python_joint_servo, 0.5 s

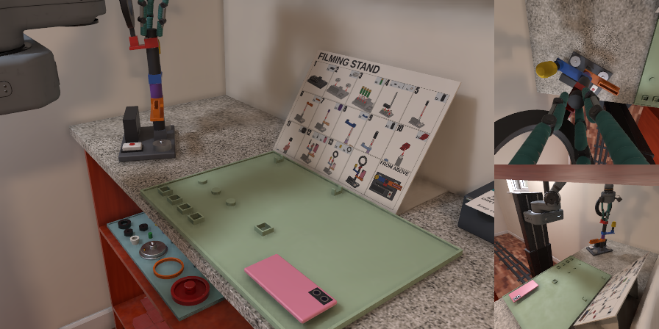R joints -5 -36 29 94 -3 63 152, 486 326 1206, -6 19 -98, 70 -69 -18, 31. Torso joints 980. Camera -2 -810 1386, 52 74 -43, 82 -57 -1
arm.servo_j([-0.095, -0.625, 0.505, 1.637, -0.059, 1.093, 2.653])
arm.gripper.move(0.031)
torso.move(0.980)

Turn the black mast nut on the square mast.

arm.servo_j([-0.101, -0.609, 0.587, 1.486, -0.130, 1.282, 2.203])
arm.gripper.move(0.023)
